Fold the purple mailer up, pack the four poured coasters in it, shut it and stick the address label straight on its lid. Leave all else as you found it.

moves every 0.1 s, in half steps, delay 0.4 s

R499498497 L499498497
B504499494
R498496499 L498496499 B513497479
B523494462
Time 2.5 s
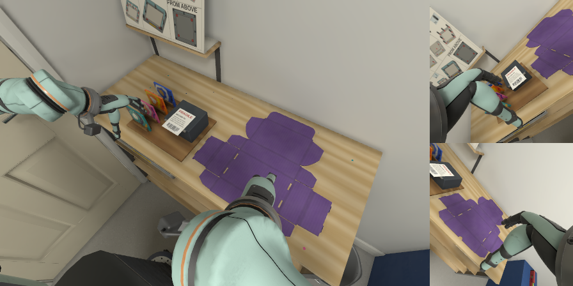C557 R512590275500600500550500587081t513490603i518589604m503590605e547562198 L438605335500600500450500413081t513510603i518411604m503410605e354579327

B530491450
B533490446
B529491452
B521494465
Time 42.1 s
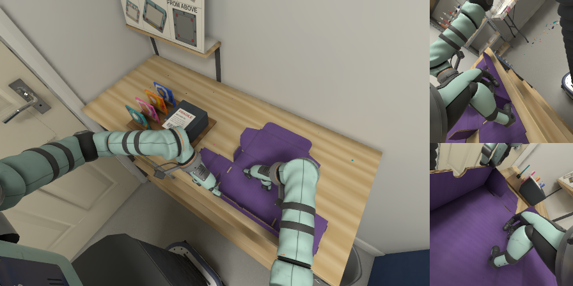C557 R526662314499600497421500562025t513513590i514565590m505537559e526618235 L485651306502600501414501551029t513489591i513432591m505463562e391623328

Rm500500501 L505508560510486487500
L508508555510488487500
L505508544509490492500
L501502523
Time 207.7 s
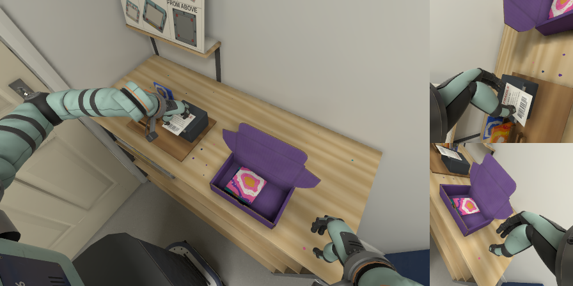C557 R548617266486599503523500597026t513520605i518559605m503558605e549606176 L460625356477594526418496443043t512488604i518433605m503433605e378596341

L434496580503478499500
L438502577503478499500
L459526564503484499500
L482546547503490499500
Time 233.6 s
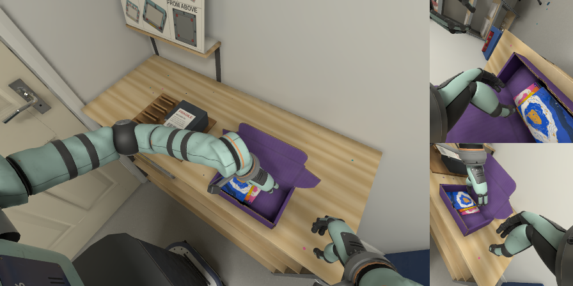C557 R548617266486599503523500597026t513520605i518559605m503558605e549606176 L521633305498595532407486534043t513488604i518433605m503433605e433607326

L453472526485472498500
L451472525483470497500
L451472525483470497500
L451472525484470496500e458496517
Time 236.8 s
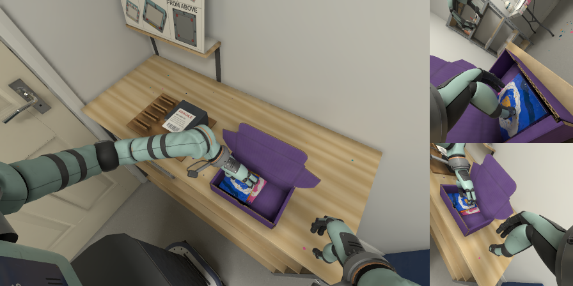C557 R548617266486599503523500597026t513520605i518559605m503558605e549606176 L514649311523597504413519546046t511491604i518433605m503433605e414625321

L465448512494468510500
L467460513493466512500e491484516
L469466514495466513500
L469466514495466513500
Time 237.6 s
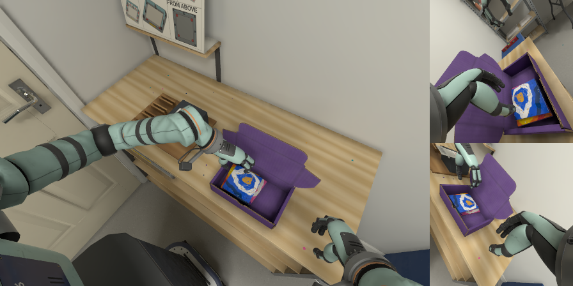C557 R548617266486599503523500597026t513520605i518559605m503558605e549606176 L508630314511599504402510516042t513488605i518433605m503433605e414616330

L480480507496480507500
L492492502
L497496501
hold
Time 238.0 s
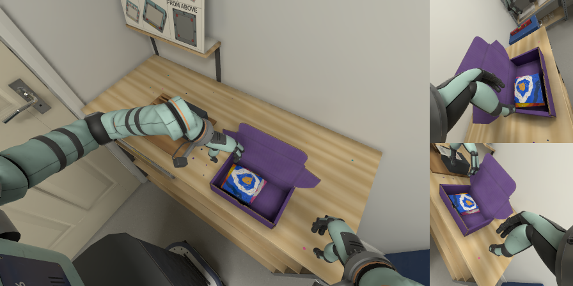C557 R548617266486599503523500597026t513520605i518559605m503558605e549606176 L500623317500600501401500489042t513488605i518433605m503433605e413609335

R498496503500502500500 L499496502500498500500t500497500i500503500m500503500
R509494521501508505500 L497494514493486496500t500495500i500505500m500505500
R520492541505514512500 L493490528487474490500i500505500
R525490553506518513500 L493488537486470488500t500495500i500505500m500505500e480514498
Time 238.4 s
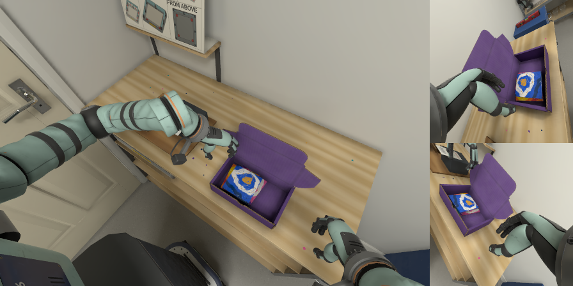C557 R548617266486599503523500597026t513520605i518559605m503558605e549606176 L498620318497600499402497480042t513488605i518433605m503433605e412605337

R525490553506518513500 L493488537485470489500t500498499i500501500m500501500
R526490552506518513500 L494490535485468489500t501489498i500507499m500503499
R524490551508518514500e496508551 L495488534486468488500t500497500i500502500m500501500
R522492550508518514500e494510552 L493488533486468488500t501489497i500507498m500504499
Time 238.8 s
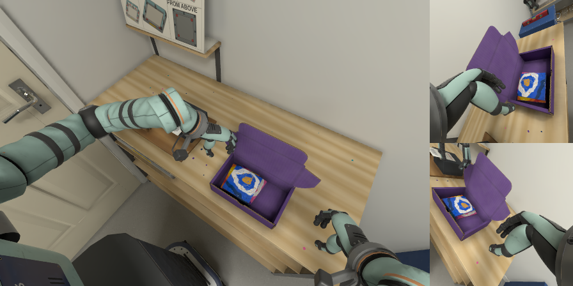C557 R550617271482598506529500596026t513520605i518559605m503558605e550606180 L498619321500600494405499470035t513484605i518437605m503437605e410606337

R522494550506516513500 L493488533486468488500t499503501i500499501m500501501
R521496549506516513500 L493490533485470489500
R515498546507518511500 L494490535485470489500i500497501
R504506537507516511500 L496492532486468488500
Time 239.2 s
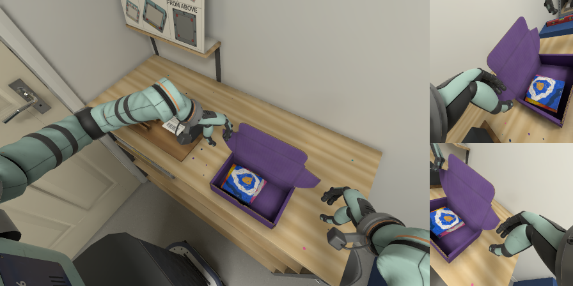C557 R557615285471595514543500590026t513520605i518559605m503558605e550607193 L497617330514598483416502445023t513477604i518442605m503441605e405608337

R491516527507514508500 L498496524486468488500
R486522520506512506500 L507510511486472488500
R482522515506510506500 L517524498489474487500
R480522514505510507500 L524534486493480489500
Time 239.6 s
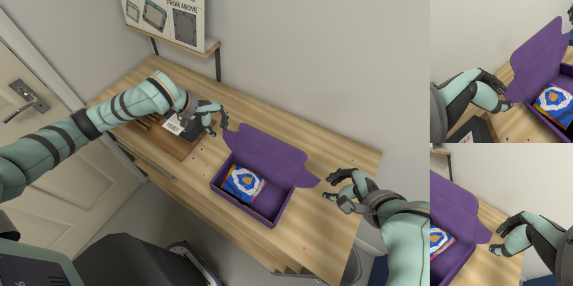C557 R561615295464591522553501585026t513520605i518559605m503558605e550607200 L496615337525594477430501429025t513479605i518442606m503441605e403609337

R482522511504510505500 L524534482494486490500
R488514505503506502500 L514522487497492494500
hold
L499498497
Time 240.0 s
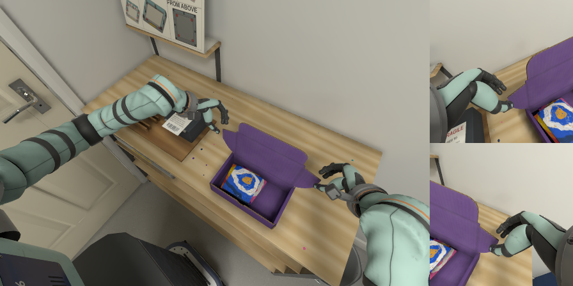C557 R558620300461588529561501580026t513520605i518559605m503558605e547612203 L499618340539588475447499415026t513480605i518441605m503441606e402613334

R497496498
hold
hold
R498496499500502500500t500506500i500495500m500495500 L497496498501496498500t500494500i500505500m500506500
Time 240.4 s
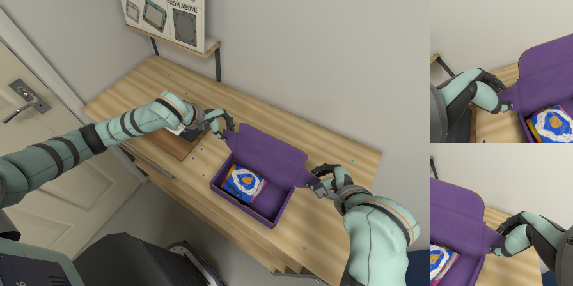C557 R556623302460586533564501577026t513520605i518559605m503558605e545615203 L503623338545586475453499412026t513480605i518441605m503441606e404618330

R497496498500506500500 L497496498503492499500
R496498495501510498500i500495500 L498498496502490501500t500494500i500505500m500506500
R498498496501510498500t500505500i500495500m500495500 L498498496500490500500t500495500i500505500m500506500
R498498499500510500500t500505500i500495500m500495500 L498498496500490500500t500495500i500505500m500506500
R498498499500512500500t500505500i500495500m500495500 L497498498500488500500t500495500i500505500m500506500
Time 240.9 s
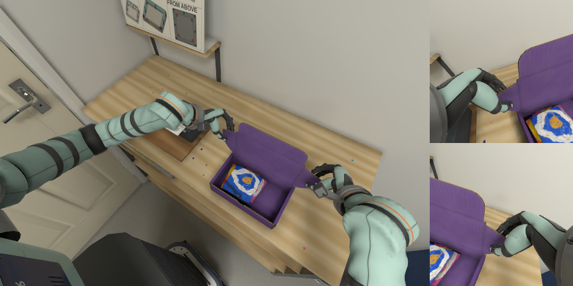C557 R556623302461586533565501576025t513520605i518558605m503558605e545615203 L503623338546586476454500411025t513479605i518442605m503442606e404618330

R497496498502514501500t500505500i500495500m500495500 L498498499500486500500t500495500i500506500m500506500
R497496498502514501500t500505500i500495500m500495500 L499498497500486500500t500495500i500506500m500506500
R497498498500516500500t500505500i500494500m500497500 L498496496500486500500t500499500i500506500m500501499
R496498495498518499500t500503500i500494500m500500499 L497498494500482500500t501494498i500503499m501504498
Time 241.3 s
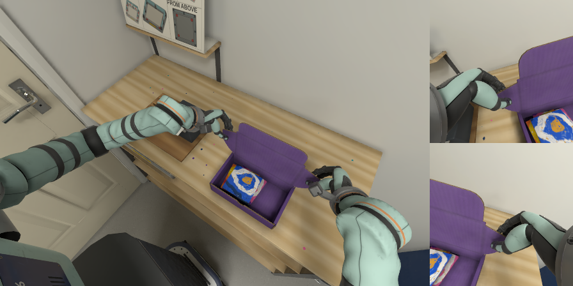C557 R556623302464586536570500571012t513527605i518552605m503551605e544616202 L503623338547586480461500408010t513472605i518449606m503450606e405619329

R492498493498524499500t501510496i499495497m501496498 L496498491500474500500t502484494i499508496m501507496
R490498490500532500500t502519491i499490494m501492496e483518509 L493498489500468500500t503476489i499512493m501510495
R488498489500536500500t503525487i498486492m501489495 L492498486502464501500t504475488i499513493m501512494
R488498489500536500500 L493496484502464501500t504475488
